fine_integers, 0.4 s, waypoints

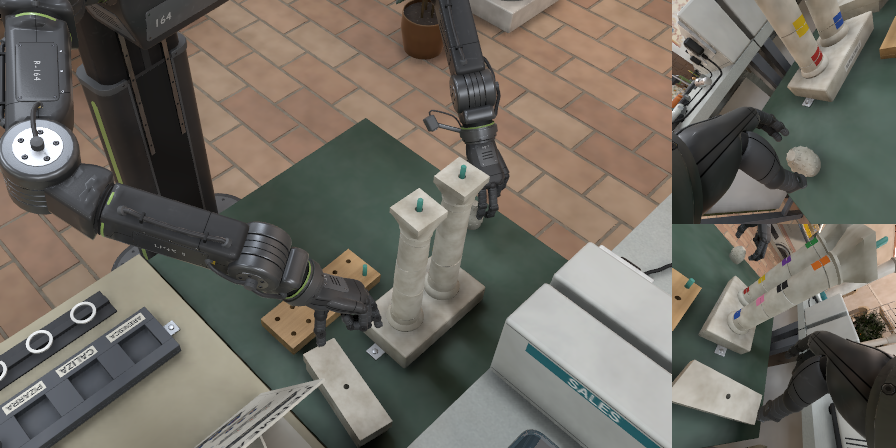R 657 -219 172, 29 -11 -95, 51 86 6, 50, tips 13 -3 105, 13 82 105, 5 37 62, -9 34 55, -18 33 49. L 613 192 66, 0 0 -100, -86 51 0, 56, tips 13 -5 105, 20 -73 106, 6 -74 105, -8 -34 55, -18 -33 50. Base. Camera 998 -637 1067, -42 48 -77, 76 66 0
65681,-21850,17190,7646,27184,-440,5007,1261,-328,10470,1262,8191,10508,536,3688,6204,-851,3423,5535,-1831,3281,4950,61254,19164,6629,-15559,27277,-30,5574,1261,-512,10481,2022,-7323,10562,553,-7369,10548,-810,-3381,5532,-1788,-3312,5002,0,0,0

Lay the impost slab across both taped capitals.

65537,-23354,6708,4185,26941,-857,4948,1258,-318,10473,1266,8127,10584,537,3689,6214,-852,3422,5541,-1812,3283,4958,61266,19189,6602,-15563,27283,-41,5607,1257,-518,10478,2024,-7309,10563,552,-7412,10549,-816,-3396,5455,-1740,-3327,4982,2,-3,-3
